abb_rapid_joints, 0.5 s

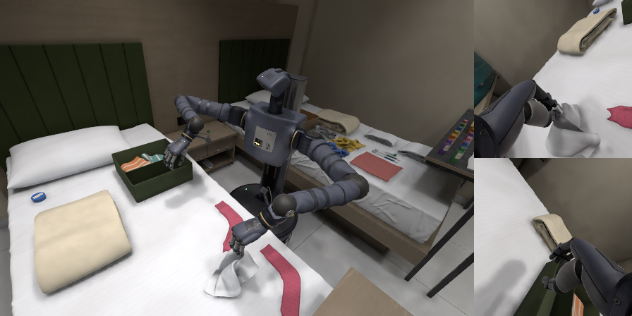R joints 107 65 -100 130 53 -76 65, 512 -252 784, 18 -15 -97, 98 6 17, 40, tips 15 19 124, 21 74 126, 4 74 125, -12 75 122, -28 77 109. L joints 93 53 -90 86 93 -46 -2, 656 239 763, 13 -9 -99, -81 56 -16, 0, tips 16 -38 125, 22 -52 126, 4 -50 125, -13 -47 121, -28 -49 109. Torso joints 414. Base. Camera 1055 478 1437, -68 -47 -56, -60 79 7
T_ROB_R: MoveAbsJ [107.1,64.6,-100.2,129.9,52.6,-76.0,65.2], vmax, fine, tool0;
T_ROB_R: g_MoveTo 40.2;
T_ROB_R: Set_thumb [15.4,19.1,124.5];
T_ROB_R: Set_index [20.9,74.3,125.5];
T_ROB_R: Set_middle [3.9,74.4,125.5];
T_ROB_R: Set_ring [-12.4,74.7,121.6];
T_ROB_R: Set_little [-27.6,76.9,109.2];
T_ROB_L: MoveAbsJ [92.9,53.5,-90.1,86.1,93.5,-46.1,-2.4], vmax, fine, tool0;
T_ROB_L: g_MoveTo 0.0;
T_ROB_L: Set_thumb [15.7,-38.0,124.8];
T_ROB_L: Set_index [21.8,-52.1,126.2];
T_ROB_L: Set_middle [4.3,-49.9,125.5];
T_ROB_L: Set_ring [-12.8,-47.1,121.5];
T_ROB_L: Set_little [-27.6,-48.7,109.1];
Set_torso [413.8];
Set_base [0.0,0.0,0.0];

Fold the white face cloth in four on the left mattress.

T_ROB_R: MoveAbsJ [107.2,64.6,-100.1,129.9,52.7,-76.1,65.2], vmax, fine, tool0;
T_ROB_R: g_MoveTo 40.6;
T_ROB_R: Set_thumb [15.4,18.9,124.5];
T_ROB_R: Set_index [20.9,74.6,125.5];
T_ROB_R: Set_middle [4.0,74.5,125.5];
T_ROB_R: Set_ring [-12.4,74.8,121.6];
T_ROB_R: Set_little [-27.5,77.2,109.2];
T_ROB_L: MoveAbsJ [97.5,51.1,-85.5,81.5,97.7,-50.0,-5.5], vmax, fine, tool0;
T_ROB_L: Set_thumb [21.1,-80.1,100.4];
T_ROB_L: Set_index [18.0,-24.3,112.2];
T_ROB_L: Set_middle [5.0,-37.8,118.4];
T_ROB_L: Set_ring [-12.5,-47.3,121.8];
T_ROB_L: Set_little [-27.7,-49.4,108.8];
Set_base [0.1,0.0,0.0];
